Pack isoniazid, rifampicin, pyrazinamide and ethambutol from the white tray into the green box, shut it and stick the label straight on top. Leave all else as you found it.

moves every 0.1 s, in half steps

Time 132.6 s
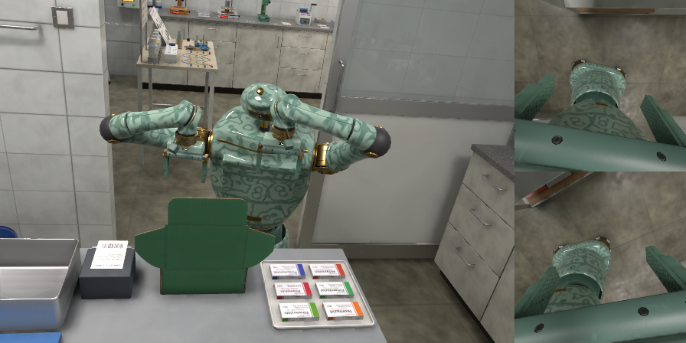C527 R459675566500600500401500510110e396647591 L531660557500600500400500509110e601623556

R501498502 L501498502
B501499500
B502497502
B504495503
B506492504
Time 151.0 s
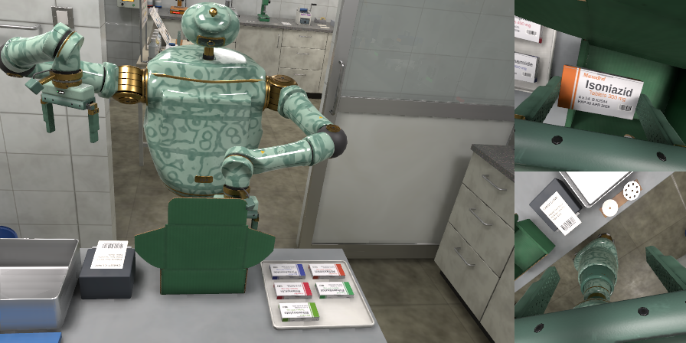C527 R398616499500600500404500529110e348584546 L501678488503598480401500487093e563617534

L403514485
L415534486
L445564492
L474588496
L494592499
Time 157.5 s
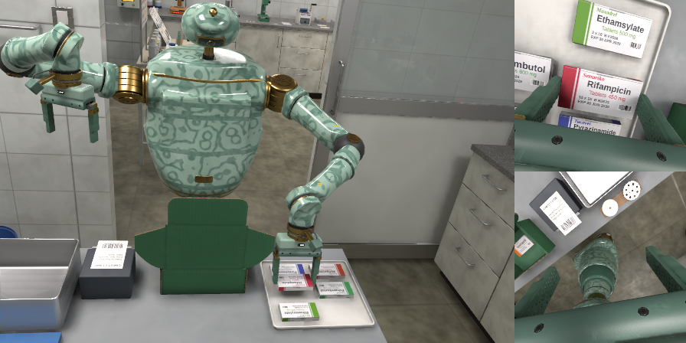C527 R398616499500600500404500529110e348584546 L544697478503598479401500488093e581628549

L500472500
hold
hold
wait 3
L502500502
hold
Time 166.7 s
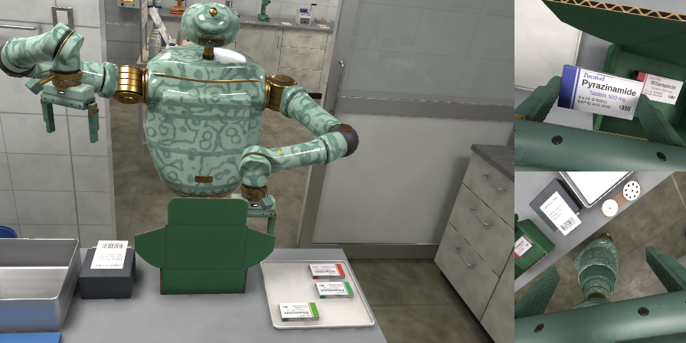C527 R398616499500600500404500529110e348584546 L510678490503598480401500487093e572618539

L399498484
L399500482
L401508485
L419534487
L441562490
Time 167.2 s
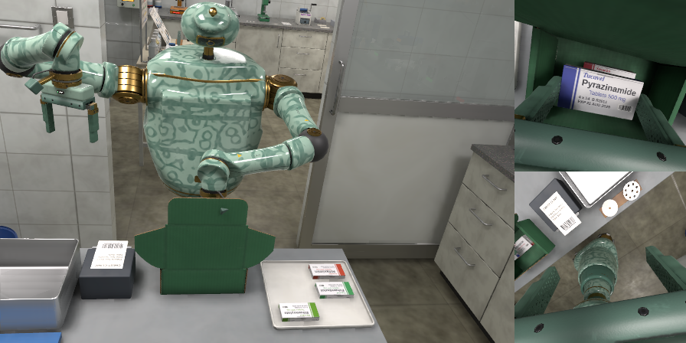C527 R397616499500600500404500529110e348584546 L485683485503598480401501487093e550619530

L471574494
L492570499
L502554500
L502536502
L502518502500500500500
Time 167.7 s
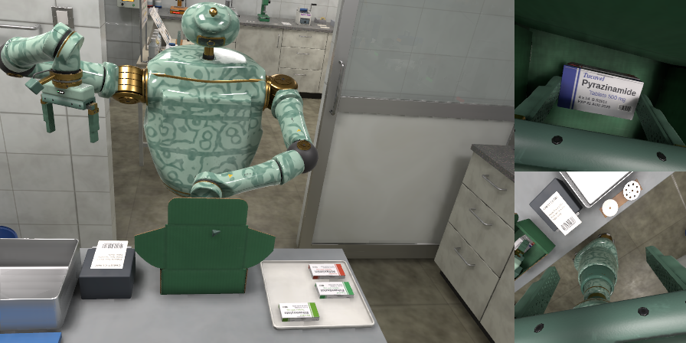C527 R398616499500600500404500529110e348584546 L483697485503598479401500487093e544629531

L502506500
hold
hold
L502500500500500500512
hold
hold
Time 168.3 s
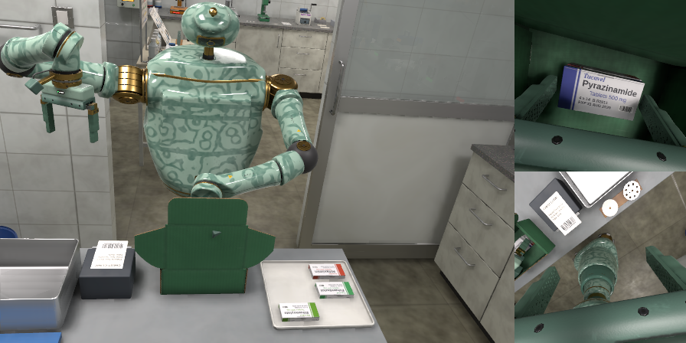C527 R398616499500600500404500529110e348584546 L483697485503598479401500487105e544629531

hold
L500482502
L500452502
L510424503
L529412506
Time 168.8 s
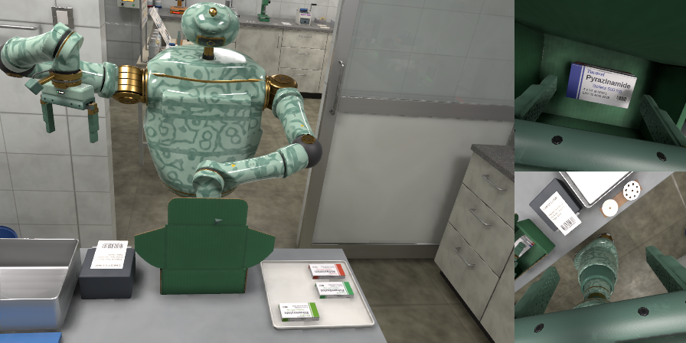C527 R397616499500600500404500529110e348584546 L485686485503598479401500487105e546624530

L559428512
L589460516
L606486519
L612498519
L614500520
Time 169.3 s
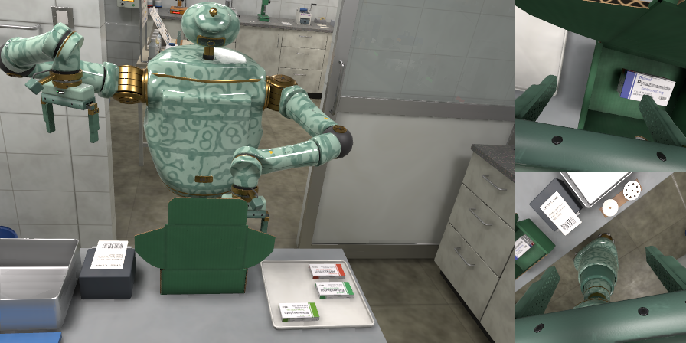C527 R398616499500600500404500529110e348584546 L509679489502598479401500487105e568618537

L614500520
L612500519
L612502519
L613506515
L612510505
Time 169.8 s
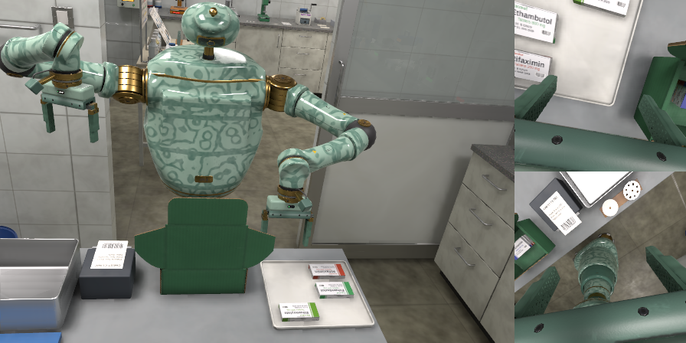C527 R398616499500600500404500529110e348584546 L536679494502598480401500487105e588618553

L608520491498500498500
L601534473
L594542458
L593544452
L583542457
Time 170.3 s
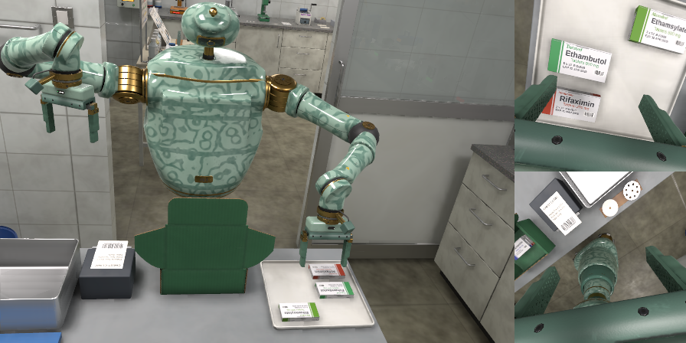C527 R398616499500600500404500529110e348584546 L565689485502598480401500487105e594622561

L567534465
L544522476
L520508489
hold
hold
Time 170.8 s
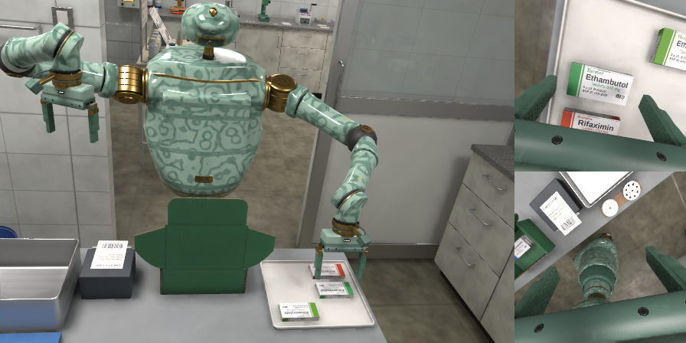C527 R398616499500600500404500529110e348584546 L573693481503598480401500487105e592625560

L498500500
L498512500
L498534500500502500500
L500548502
L500548502
